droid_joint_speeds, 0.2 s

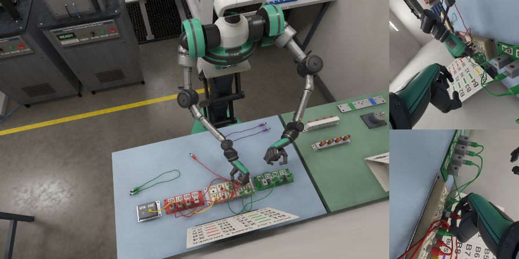R joints 38 16 -45 62 -14 -22 -16, 692 -136 921, 77 -43 -47, 51 86 3, 3, tips 17 34 106, 18 58 109, 6 45 62, -10 43 56, -22 42 51. L joints 67 34 -90 69 18 18 -30, 669 47 1041, 95 -26 -17, 27 96 1, 15, tips 17 -26 106, 17 -68 108, 6 -43 74, -10 -40 66, -21 -39 59. Torso joints 382. Base. Camera 890 -386 2021, -46 9 -88, 24 97 -3

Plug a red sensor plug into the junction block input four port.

[-0.15, -0.11, 0.24, -0.07, -0.35, 0.23, 0.17, 1.00, 0.000, 0.000, 0.000, 0.000, 0.000, 0.000, 0.000, 0.000, 0.000, 0.000, 0.000, 0.000, 0.000, 0.000, 0.000, 0.00, 0.00, 0.00, 0.00, 0.00, 0.00, 0.00, 0.85, 0.000, 0.000, 0.000, 0.000, 0.000, 0.000, 0.000, 0.000, 0.000, 0.000, 0.000, 0.000, 0.000, 0.000, 0.000, 0.000, 0.000, 0.000, 0.00]
